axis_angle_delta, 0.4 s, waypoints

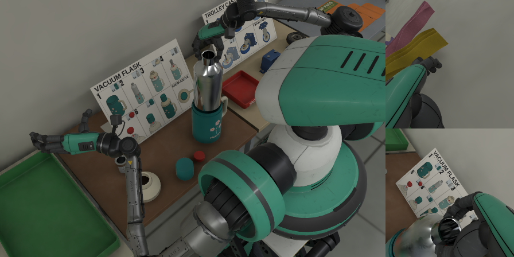R 460 -115 408, -1 0 -100, 87 49 -1, 41, tips 16 18 124, 24 73 126, 7 74 125, -10 43 56, -22 42 51. L 541 380 401, 100 1 -2, 0 -99 -14, 96, tips 15 36 106, 21 -130 107, 4 -130 108, -13 -131 105, -30 -123 86. Base. Camera -174 486 1130, 48 -40 -78, -65 -76 -2

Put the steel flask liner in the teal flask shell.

right position: 0.0 0.0 -13.0; rotation: 0.47 -0.87 -0.13 0.1; gripper: 2.6; thumb: 0.2 2.2 -0.5; index: -0.1 -1.1 -0.2; middle: 0.0 -1.1 -0.3; ring: 0.0 0.0 0.0; little: 0.0 0.0 0.0
left position: 0.0 0.0 0.0; thumb: -0.1 0.0 -0.1; ring: 0.0 0.1 0.0; little: -0.1 -0.2 -0.3
base: 0.0 0.0 0.0
